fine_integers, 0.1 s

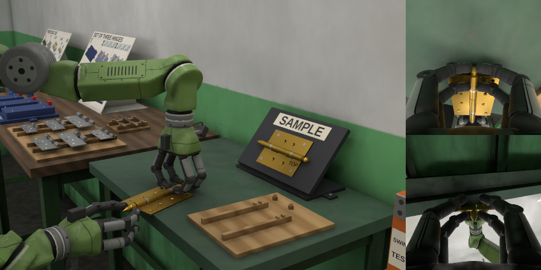R 357 -88 -12, 95 29 -7, -29 96 4, 20, tips 18 -18 147, 18 18 147, -18 18 147, -18 -18 147. L 498 -45 0, -4 -1 -100, 29 -96 0, 4, tips 19 11 130, 18 -9 130, -18 -11 130, -18 12 130. Base. Camera 25 -913 415, 50 82 -28, 85 -53 0
35749,-8829,-1214,-2168,16317,2568,1964,1838,-1784,14685,1842,1780,14682,-1842,1807,14652,-1842,-1829,14679,49771,-4542,34,31035,4576,-585,428,1855,1080,12974,1842,-948,12981,-1842,-1106,13001,-1842,1211,13012,0,0,0

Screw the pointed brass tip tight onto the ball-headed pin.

35755,-8756,-1174,-2091,16332,2508,872,1838,-1184,14685,1842,1180,14682,-1842,1307,14652,-1842,-1329,14679,49782,-4541,90,31028,4567,-592,0,1838,55,12328,1842,1047,11325,-1942,808,11789,-1942,-971,11516,-21,3,-2
